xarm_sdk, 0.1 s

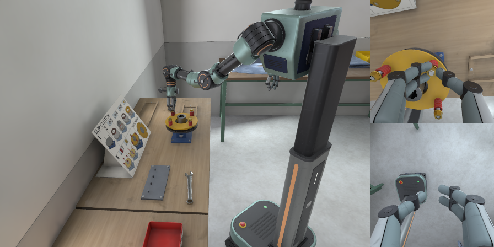R 362 -322 1040, 0 0 -100, 0 -100 0, 22, tips 0 -20 145, 12 19 146, -12 19 147. L 614 297 999, -5 5 -100, 60 -80 -7, 7, tips 0 14 144, 12 -9 146, -12 -11 146. Base. Camera -561 1053 1699, 70 -51 -50, -60 -80 -4
right.set_servo_cartesian([362.2, -322.0, 1039.8, -179.8, 0.0, 0.2])
right.set_gripper_position(148)
right.move_thumb(0.0, -20.1, 145.1)
right.move_index(11.5, 18.7, 146.3)
right.move_middle(-11.5, 19.2, 146.9)
left.set_servo_cartesian([613.9, 297.0, 999.2, -175.8, 0.3, 36.8])
left.set_gripper_position(46)
left.move_thumb(0.0, 14.1, 144.5)
left.move_index(11.5, -8.5, 146.1)
left.move_middle(-11.5, -11.2, 146.2)
base.move(0.0, 0.0, 0.0)

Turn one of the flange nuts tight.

right.set_servo_cartesian([362.4, -322.2, 1039.7, -179.8, 0.0, 0.2])
right.set_gripper_position(147)
right.move_thumb(0.0, -19.7, 144.7)
right.move_index(11.5, 18.0, 145.8)
right.move_middle(-11.5, 18.9, 146.6)
left.set_servo_cartesian([612.3, 296.3, 998.1, -176.2, 0.7, 12.8])
left.set_gripper_position(0)
left.move_thumb(0.0, 3.1, 139.5)
left.move_index(11.5, 0.5, 142.1)
left.move_middle(-11.5, -2.2, 142.2)
base.move(0.0, -0.1, 0.0)
